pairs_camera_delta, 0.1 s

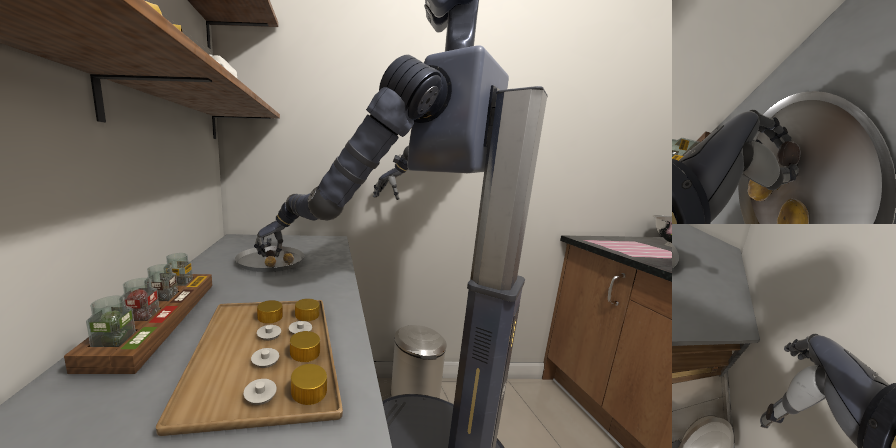R 232 -129 1393, -3 98 22, -78 -16 61, 96, tips 15 -12 123, 21 106 124, 4 106 125, -13 107 122, -28 104 102. L -251 110 1142, -3 98 22, 100 4 -8, 34, tips 15 -20 124, 24 -70 125, 6 -68 125, -9 -40 60, -21 -40 54. Base. Camera 395, 2 -98 -22

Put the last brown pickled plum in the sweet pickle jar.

R: position x=+0 y=+0 z=+0 | L: position x=+0 y=-23 z=-7 grip=-15 thumb thumb_x=+1 thumb_y=-7 thumb_z=-1 index index_x=+0 index_y=+5 index_z=-1 middle middle_x=+0 middle_y=+4 middle_z=-1 ring ring_x=+0 ring_y=-1 ring_z=-3 little little_x=+0 little_y=+0 little_z=-2 | base forward=+0 left=+0 turn_left=+0.0
